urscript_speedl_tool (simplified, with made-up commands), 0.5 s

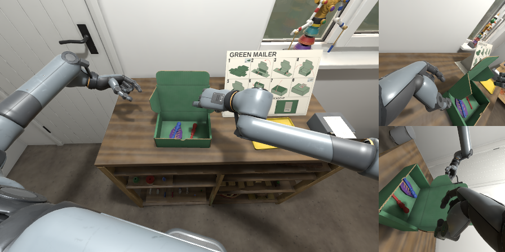R 70 445 445, 1 78 63, -96 -18 24, 15, tips 17 24 108, 26 68 109, 6 44 75, -13 40 66. L -227 449 515, 77 52 -38, -31 -22 -93, 28, tips 17 -15 124, 26 -77 125, 6 -43 75, -13 -41 67. Base. Head 15 52. Camera 1405, 0 79 62, 100 0 0

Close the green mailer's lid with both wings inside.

right: speedl(in_tool([-0.061, -0.054, -0.011, -0.13, -0.15, -0.05]), a=5)
right: rq_move(213)
right: set_thumb([0.000, 0.000, 0.000])
right: set_index([0.000, 0.000, 0.000])
right: set_middle([0.000, 0.000, 0.000])
right: set_ring([0.000, 0.000, 0.000])
left: speedl(in_tool([0.000, 0.000, 0.000, 0.00, 0.00, 0.00]), a=5)
left: rq_move(180)
left: set_thumb([0.000, 0.000, 0.000])
left: set_index([0.000, 0.000, 0.000])
left: set_middle([0.000, 0.000, 0.000])
left: set_ring([0.000, 0.000, 0.000])
set_base([0.000, 0.000, 0.000])
set_head([0.00, 0.00])
